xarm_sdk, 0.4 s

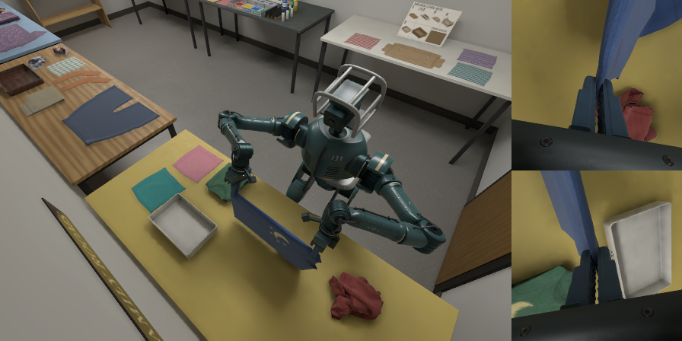R 485 -200 256, 36 0 -93, 93 0 36, 5. L 482 200 251, 36 0 -93, -93 -1 -36, 5. Base. Camera 846 252 1125, -46 -41 -78, -65 76 -2
right.set_servo_cartesian([484.9, -199.7, 256.1, 158.9, -0.2, 89.9])
right.set_gripper_position(39)
left.set_servo_cartesian([482.5, 200.1, 251.4, -158.7, 0.0, -89.3])
left.set_gripper_position(37)
base.move(0.0, 0.0, 0.0)

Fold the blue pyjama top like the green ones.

right.set_servo_cartesian([519.1, -200.3, 226.2, 161.1, 0.0, 89.9])
right.set_gripper_position(53)
left.set_servo_cartesian([516.3, 199.9, 221.3, -160.8, -0.1, -89.3])
left.set_gripper_position(50)
base.move(0.0, -0.1, 0.0)
